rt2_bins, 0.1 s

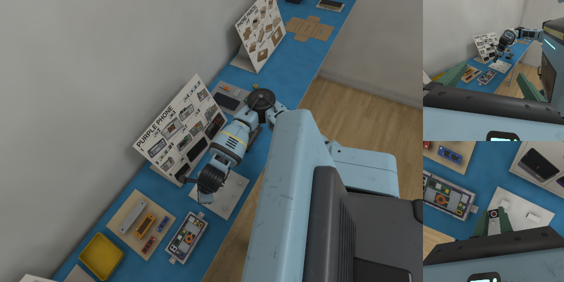R 464 -159 929, 30 8 -95, 38 -92 4, 22. L 341 329 1188, 29 -94 -16, -95 -26 -16, 110. Base. Camera 272 21 1760, 23 -44 -87, -95 -30 -10

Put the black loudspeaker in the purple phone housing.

0 129 134 128 126 127 143 208 128 128 128 128 128 128 0 128 128 128
